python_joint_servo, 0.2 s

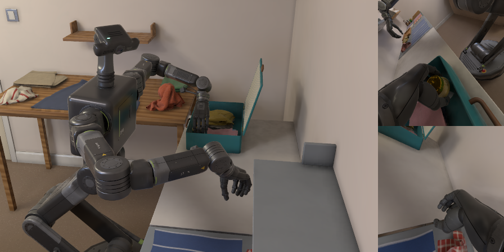R joints 97 55 -92 92 107 -56 -26, 533 -211 152, 0 1 -100, 51 86 1, 28, tips 15 25 124, 21 68 125, 4 69 125, -13 69 122, -27 71 109. L joints 97 97 -106 110 123 -70 -84, 297 399 68, 0 0 -100, -7 100 0, 51, tips 16 -16 124, 21 -81 125, 4 -82 125, -13 -73 122, -28 -76 109. Torso joints 242. Base. Camera 644 -1337 951, -20 88 -44, 98 22 0
right.servo_j([1.694, 0.958, -1.599, 1.614, 1.870, -0.971, -0.459])
right.gripper.move(0.028)
right.move_thumb(0.015, 0.025, 0.124)
right.move_index(0.021, 0.068, 0.125)
right.move_middle(0.004, 0.069, 0.125)
right.move_ring(-0.013, 0.069, 0.122)
right.move_little(-0.027, 0.071, 0.109)
left.servo_j([1.696, 1.698, -1.847, 1.917, 2.139, -1.217, -1.466])
left.gripper.move(0.051)
left.move_thumb(0.016, -0.016, 0.124)
left.move_index(0.021, -0.081, 0.125)
left.move_middle(0.004, -0.082, 0.125)
left.move_ring(-0.013, -0.073, 0.122)
left.move_little(-0.028, -0.076, 0.109)
torso.move(0.242)
base.move(0.000, 0.000, 0.000)

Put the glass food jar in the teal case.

right.gripper.move(0.029)
right.move_index(0.021, 0.069, 0.125)
right.move_ring(-0.013, 0.068, 0.122)
right.move_little(-0.028, 0.070, 0.109)
left.servo_j([1.671, 1.685, -1.872, 1.902, 2.140, -1.176, -1.499])
left.gripper.move(0.036)
left.move_thumb(0.017, -0.051, 0.114)
left.move_index(0.020, -0.060, 0.121)
left.move_middle(0.005, -0.069, 0.122)
left.move_ring(-0.012, -0.072, 0.122)
